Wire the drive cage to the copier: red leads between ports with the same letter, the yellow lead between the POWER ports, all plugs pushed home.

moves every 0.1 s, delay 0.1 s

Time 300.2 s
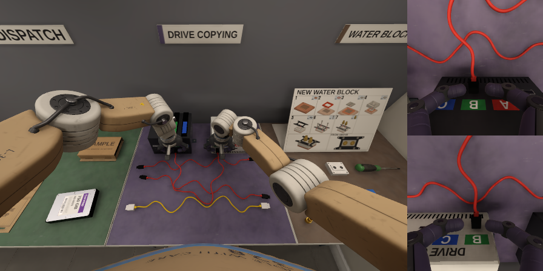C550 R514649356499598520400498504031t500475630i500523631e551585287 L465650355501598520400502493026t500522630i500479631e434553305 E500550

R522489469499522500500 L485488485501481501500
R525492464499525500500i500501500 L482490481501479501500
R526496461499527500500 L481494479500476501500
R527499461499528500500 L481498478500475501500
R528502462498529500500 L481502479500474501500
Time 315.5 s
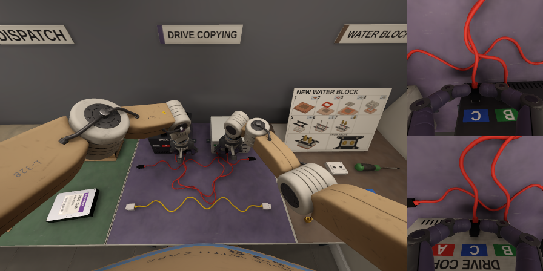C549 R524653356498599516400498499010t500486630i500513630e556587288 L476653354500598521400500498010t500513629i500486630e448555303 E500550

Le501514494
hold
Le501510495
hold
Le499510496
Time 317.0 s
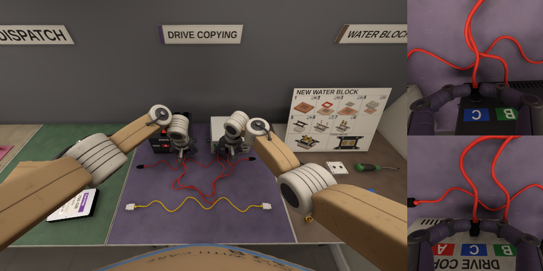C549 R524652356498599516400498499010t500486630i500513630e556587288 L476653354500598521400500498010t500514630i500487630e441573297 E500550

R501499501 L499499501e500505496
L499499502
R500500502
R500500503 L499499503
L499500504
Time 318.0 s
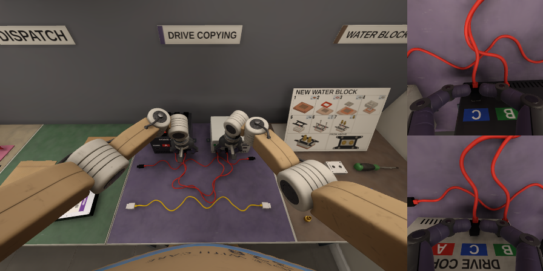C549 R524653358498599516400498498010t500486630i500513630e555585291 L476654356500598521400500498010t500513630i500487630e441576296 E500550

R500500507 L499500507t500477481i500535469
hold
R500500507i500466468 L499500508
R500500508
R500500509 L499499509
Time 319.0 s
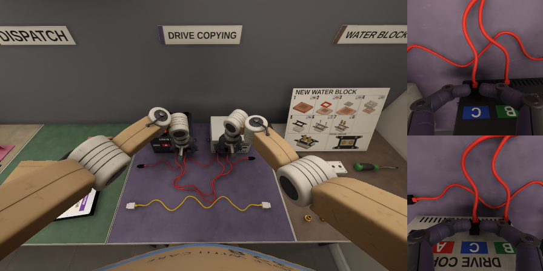C549 R524653360498599516400498498010t500486630i500513630e555583293 L476654358500598521400500498010t500513630i500486630e442574298 E500550

R500500508
hold
hold
R500499504 L499499503
R500498501t500519486i500471478 L499498499t500481486i500529478
R500497500t500507496i500488494 L499497498t500493496i500512494
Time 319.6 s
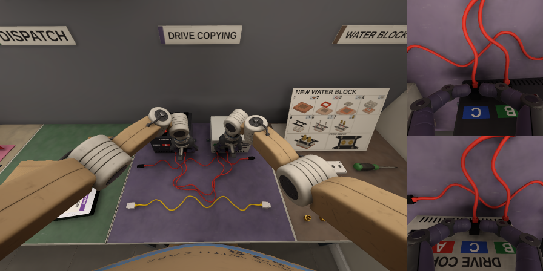C549 R524653360497599516400498498010t500486630i500513630e555583293 L476654358500598521400500498010t500513630i500487630e442574298 E500550

Rt500499500i500501500 Lt500501500i500499500
R501496501t500497500i500503500 L499497499t500503500i500497500
R501496500t500496500i500504500 L499496499t500505500i500496500
R501494498 L499493499
R501491496t500494500i500505500 L499491497500499500500t500506500i500495500
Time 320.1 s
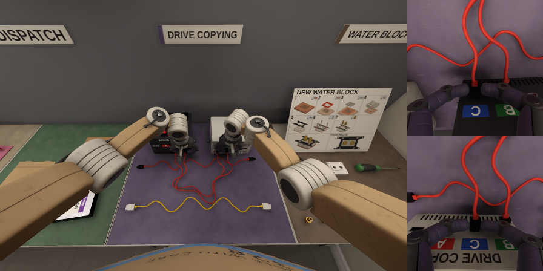C550 R524652358498599516400498499016t500483630i500516631e555585289 L476653356500598521400501498016t500516630i500484631e441576295 E500550

R503489495499504500500t500496500 L496490495500496500500t500504500i500496500
R506490494498508501500 L492491494500491500500
R511488492498513502500 L487490493500486500500
R517486489497517503500 L482489491499481500500
R523484486496521503500 L476489488499477500500
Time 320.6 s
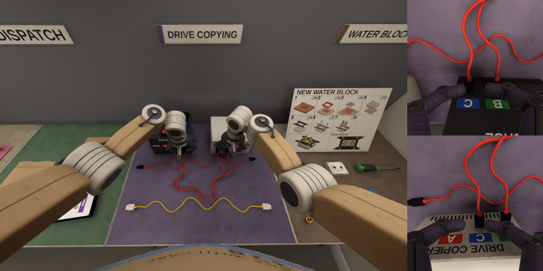C550 R526648356498599514400497509025t500478630i500520631e556587287 L473649354498598521401501486026t500522630i500479631e438578294 E500550

R527486484496523503500 L472490486500475500500
R530489484495525503500 L470493485500473500500e496518486
R531493484495526504500 L470496485499471500500e500519483
R532498485495526504500 L470500484499470500500e501517483
R533502486494527504500 L470502484499469500500
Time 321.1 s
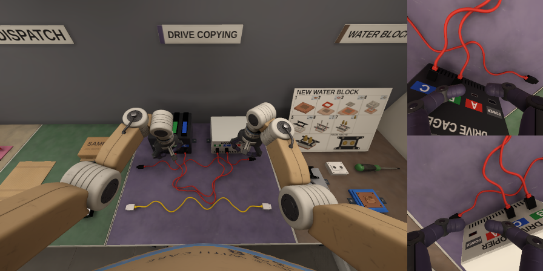C550 R541642349495600508414492550026t500478630i500521631e557594279 L458645348490598517418502443026t500522630i500479631e436587287 E500550

R533507488494528504500 L470505485500469500500
R531511491495528503500 L471507486500470501500
R528517496495527503500 L470510488500471501500
R523521502495525503500 L470511491500472500500
R512523510495524504500 L470514494500473500500
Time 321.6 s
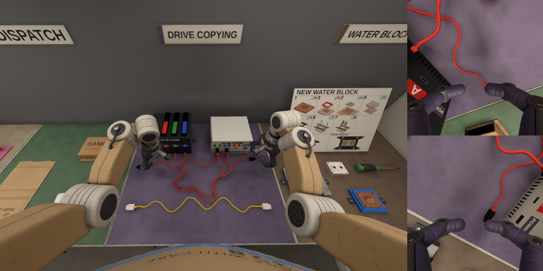C550 R557647344490599501449494586026t500478630i500521631e561597276 L442649341483598509460501408026t500522630i500479631e433595279 E500550

R501521517496523503500 L472514498500475500500
R493515519497520503500 L477513501499478500500
R490508516498517502500 L482510505500481500500
R490503511499511501500 L488506505500487500500
R493501506500506500500 L492503504501493500500
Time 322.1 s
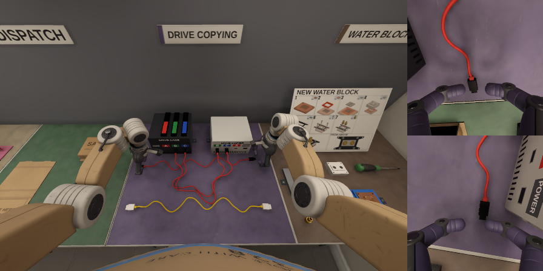C550 R558657352484599498486499599026t500478630i500521631e565591285 L430657340481598499502500400026t500522630i500479631e425594279 E500550

R496499502 L497501502
hold
R500498499 L501498499500500500500
hold
hold
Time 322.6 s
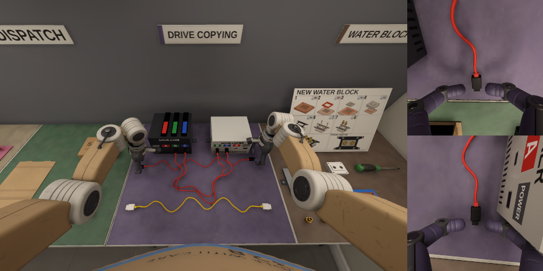C550 R556658354484599499491500600026t500478630i500521631e564589287 L427658342481598499509500400026t500522630i500479631e423593281 E500550

L500498498
hold
R500503498
R500510498500501501500
R500512498
R500509498500500500500
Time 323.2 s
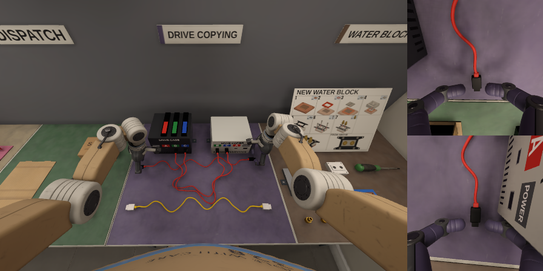C550 R556660354483599499491500600026t500478630i500521631e565588288 L427658342481598499509500400026t500522630i500479631e423593281 E500550

R500504498
hold
hold
Rt500507500i500495500
hold
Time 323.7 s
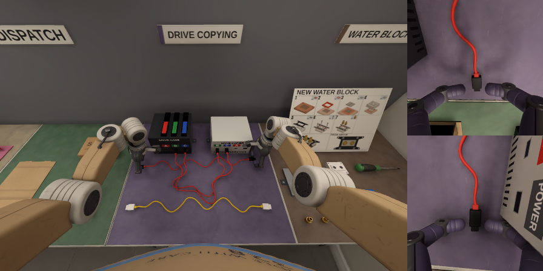C550 R556663354483599499491500600025t500479630i500521631e565587288 L427658342481598499509500400026t500522630i500479631e423593281 E500550

Rt500505500i500495500
Rt500501499i500496498
Rt500509494i500485491
Rt500516489i500475482
R500498497t500517489i500475482
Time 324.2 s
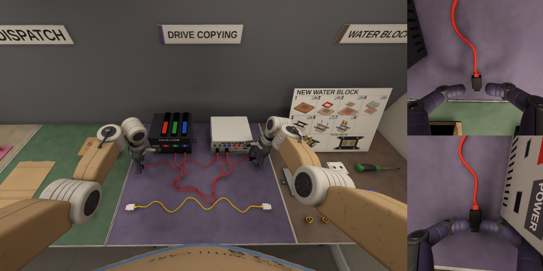C550 R556663354483599499491500600011t500486628i500514629e565587288 L427658342481598499509500400026t500522630i500479631e423593281 E500550

R500498493t500515491i500477485
R500498487t500513493i500480488
R500498483t500510495i500484491
R500498481t500507497i500488494
R500499481t500504498i500491496
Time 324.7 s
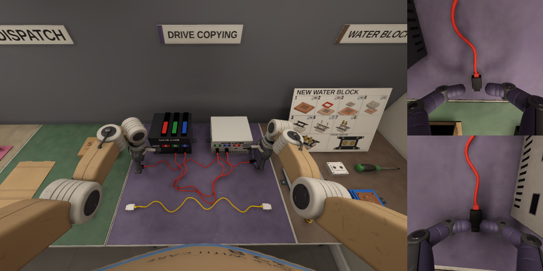C550 R556663349483599499491499600011t500487629i500514630e564592283 L427658342481598499509500400026t500522630i500479631e423593281 E500550

R501499482t500503499i500494498
R501499484t500502499i500496498
R500498487t500501499i500497499
R500498492t500501499i500499499
R500499496t500499500i500501500
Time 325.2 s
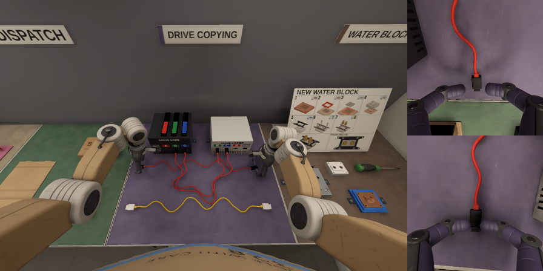C550 R556663342483599499491499600012t500485630i500514630e562598275 L427658342481598499509500400026t500522630i500479631e423593281 E500550

Rt500497500i500503500
Rt500495500i500505500
Rt500493500i500506500
Rt500495500
hold
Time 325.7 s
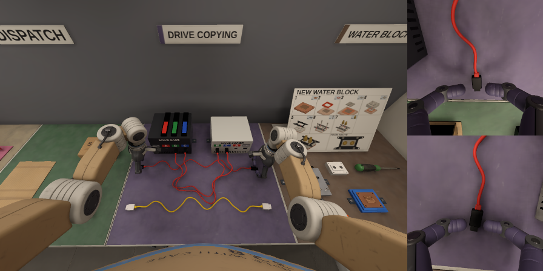C550 R556663342483599499491500600024t500479630i500520630e562599274 L427658342481598499509500400026t500522630i500479631e423593281 E500550

hold
hold
R500498499500500499500
R497498499500502493500
R494498499500504487500
R492498499501505484500
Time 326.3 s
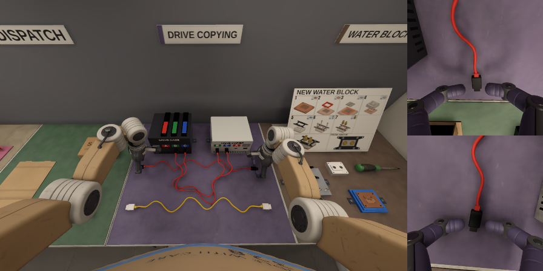C550 R555663342490599499493500600028t500477630i500522630e563599274 L427658342481598499509500400026t500522630i500479631e423593281 E500550

R491498499501505483500
R491498499501504483500
R493498499500504485500
R496498498500503491500
hold
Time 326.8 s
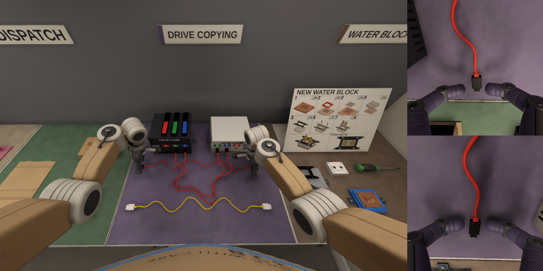C550 R552663342518598500501500600028t500477630i500522630e564597277 L428658342481598499509500400026t500522630i500479631e423593281 E500550

hold
hold
R501499499502502500500 L501503497502500500500
R501499499503504500500 L502507496503499500500
L502509496
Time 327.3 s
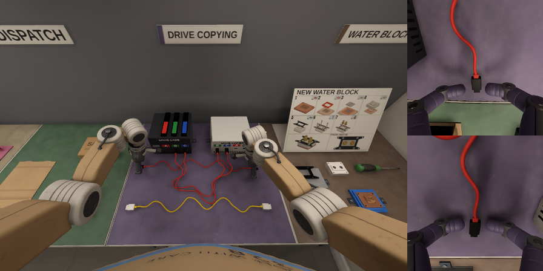C550 R552663342519598501504498600028t500477630i500522630e564597277 L428659342481598500509502400026t500522630i500479631e423593280 E500550

R501499498501501500500 L501508498501500500500
R501501499 L500507499
R500502499t500507500i500495500 L500506499t500493500i500505500
R500501499
Rt500505501i500495500 Li500505500
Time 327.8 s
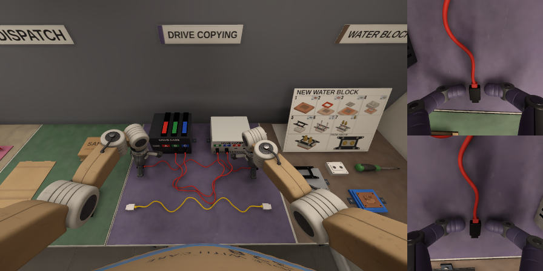C550 R552664342519598502506497600022t500481629i500520630e564597277 L428664342481598501509503400021t500519630i500481631e422593280 E500550

Ri500495500 Li500505500
Rt500502500i500495500 Li500505500
Ri500495500 Lt500498500i500502500
Rt500503500i500498500 Lt500493495i500514491
Rt500507496i500486492 Lt500484488i500527479
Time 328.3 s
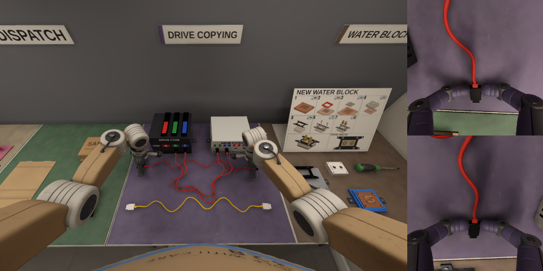C550 R552664342519598502506497600013t500484629i500514631e564597277 L428664342481598501509503400013t500515630i500486631e422593280 E500550

Rt500517489i500474480 Lt500478482i500534469
Rt500523482i500466468 Lt500481486i500530475
Ri500467470 L500498499500501500500t500482489i500528480
R501496499500496500500t500524482i500465469 L499495499500504500500t500486491i500524484
R502493499500491500500 L498492499500509500500t500489494i500520489
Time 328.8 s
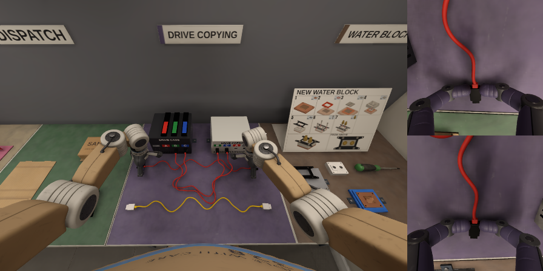C550 R552664342519598502505497600010t500486629i500513630e564597277 L428664342481598501508503400011t500514629i500487630e422593280 E500550

R504488499500485500500t500522483i500466470 L497487498500515500500i500519489
R505484499500481501500t500519486i500469475 L498483498500519499500
R504481499499478501500t500516489i500473480 L502480499499523499500t500488492i500520487
R503478500499475501500t500513492i500478485 L507478500499525499500
R500477502499472501500t500512492i500479486 L513480501499527500500t500485490i500524483
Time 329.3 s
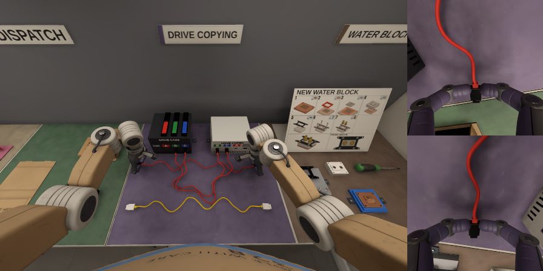C550 R554656342517598507473497596010t500486629i500513631e568599274 L427657342484598507476503403011t500514629i500487630e421595278 E500550

R497478502499471501500t500515490i500476482 L518483501499529500500t500483488i500527480
R492481504499470501500t500517488i500473479 L520486502499530499500t500481486i500530476e512498504
R487485506500469501500t500520486i500470475 L521490503499531499500t500479484i500532472e511499502
R483491508500469501500t500522484i500467471 L523493503499531499500t500477481i500534468e508498503
R481496508499470501500t500524481i500465467 L523495503500530499500t500478483i500533471e506496505
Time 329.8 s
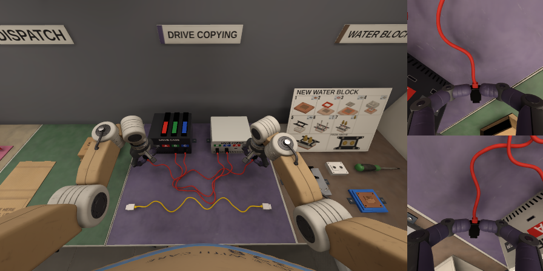C550 R550647345509599514427497569010t500486629i500513631e566600273 L437650344490599513430502429010t500514629i500487630e428595279 E500550

R480501508499470501500 L523498503500530499500t500481486i500530476e502494508
R481504507499471501500t500521484i500468472 L523500504499529499500t500484489i500526481e500493509
R482506507500473501500t500518487i500471477 L522501505499527499500t500487492i500522486e498491510
R484507507500476501500t500515490i500475482 L520503505500525499500t500489493i500519488
R487507506500478501500t500512492i500479486 L516505504500522499500t500488492i500520486
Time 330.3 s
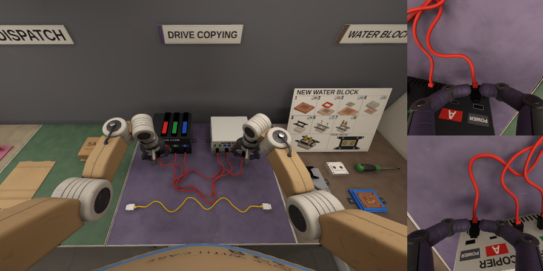C550 R539650349501599515403497523010t500486629i500513631e561597277 L449651347499599514404503474010t500514629i500487630e430592282 E500550

R490506505500482501500t500515490i500475482 L512504504500518499500t500485490i500524483
R493504503500487501500t500512493i500480487 L509503503500513499500t500488493i500519488
R496502501500493501500t500511493i500481487 L505502501500507500500t500489493
L502500500
R500499499
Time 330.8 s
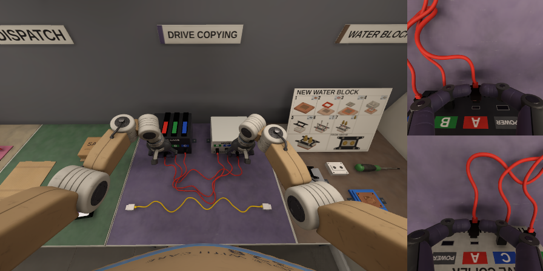C550 R535653352496599514400496499010t500486629i500512631e561594281 L454653349503599514400503498011t500514629i500487630e428588286 E500550

R500499499500500500500
hold
hold
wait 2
L501498498
L502498498500501500500
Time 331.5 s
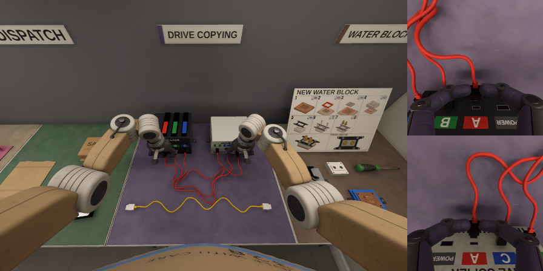C550 R535653352496599514400496499010t500486629i500512631e561594281 L454653349503599514400503498011t500514629i500487630e428588286 E500550

hold
hold
hold
R500497504 L500498503
R499497508500499500500 L499498508501500501500
R499497508 L499498508
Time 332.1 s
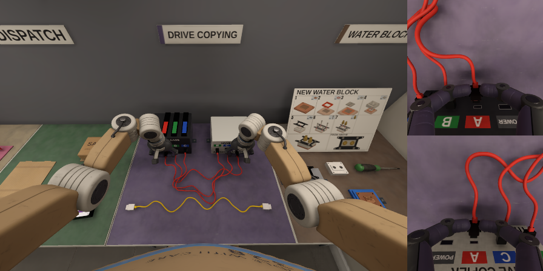C550 R535653353496599514400496499010t500486629i500512631e561593282 L455653351503599514400503498011t500514629i500487630e428587287 E500550

R500498504 L499499504
R500498502 L500498502
R500498501 L500498501
R500498501 L500498501
R500498502t500514491i500477484 L500498501
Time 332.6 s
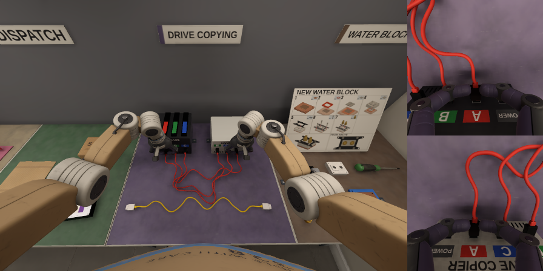C550 R535653356496599514400496498010t500486629i500512630e561590285 L454654353502599514400502499011t500514629i500487630e428585289 E500550

Rt500516489i500474480 Lt500488493i500520487
Rt500519487i500471476 Lt500485490i500524483
Rt500521485i500469473 Lt500483488i500527479
Rt500523483i500466469 L500498500t500481486i500530476
Rt500524481i500465467 Lt500479484i500532472
Lt500477482i500534468
hold
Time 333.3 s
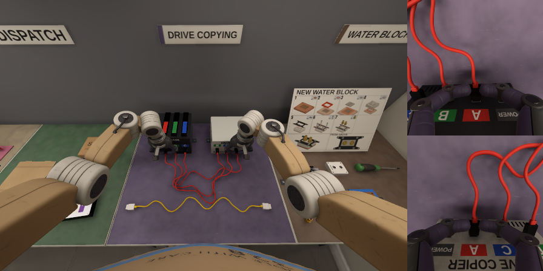C549 R535653356496599514400496498010t500486630i500513630e560590286 L454653354502599514400502499010t500514629i500487630e428584290 E500550

Lt500477481
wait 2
R500499501 L501499500
L501499501
R500499502
R500500502 L500499502
R500499503
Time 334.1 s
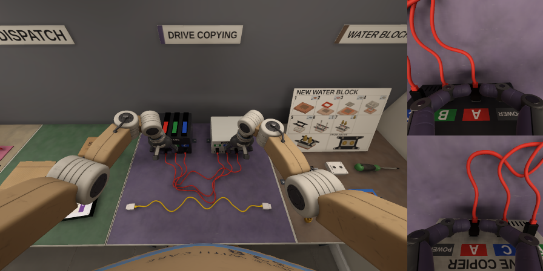C549 R535653357496599514400496498010t500486630i500512630e561589287 L454653355502599514400503499010t500514629i500487630e428584291 E500550

R500499503 L500500503
R500500504
R500500504 L501500504
R500500505 L501500504
L501500504
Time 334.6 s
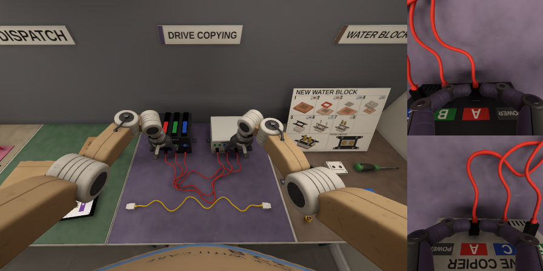C549 R535653358496599514400496498010t500486630i500512630e560588289 L454654356503599514400503499010t500514629i500487630e428583292 E500550

R500500504 L501500504500499501500
R500500504
R500500505 L500500504
L500500505
R500500506 L500500506
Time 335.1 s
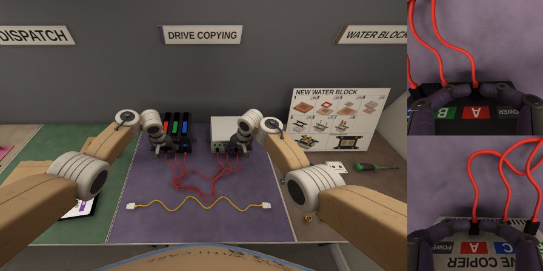C549 R535653359496599514400496497010t500486630i500512630e560587290 L454654357502599514400503499010t500514629i500487630e429582293 E500550

hold
R500500507 L500500507
R500500508 L500500508
L500500508
hold
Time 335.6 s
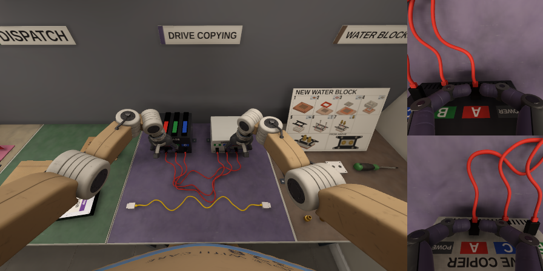C549 R535653360496599514400496497010t500486630i500512630e560587291 L454654358502599514400503499010t500514629i500487630e429582295 E500550

hold
R500499504 L501499503
R500498501t500519486i500471477 L501497499t500482486i500529477
R500497500t500507496i500488494 L500497498t500493496i500512494
R501496501t500499500i500501500 L500496499t500501500i500499500
